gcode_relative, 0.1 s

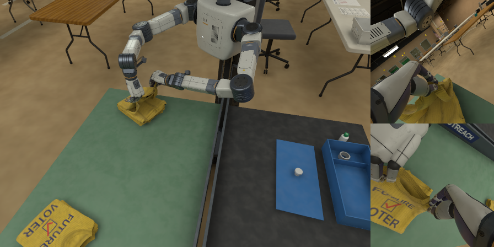R 640 -45 959, 17 -48 -86, -14 85 -50, 0, tips 15 43 124, 22 54 127, 4 41 122, -13 47 122, -27 49 110. L 471 -76 954, 9 -52 -85, -14 84 -53, 0, tips 15 -39 125, 23 -51 126, 8 -52 126, -12 -47 122, -28 -49 109. Camera 1078 882 1769, -46 -53 -71, -76 66 0

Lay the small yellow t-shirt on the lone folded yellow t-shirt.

T1 G91 G1 X-0.7 Y1.2 Z-2.3 A0.0 B0.0 C0.5 S0.1
T2 G91 G1 X-1.0 Y0.9 Z-2.6 A-0.4 B0.3 C0.0 S0.0
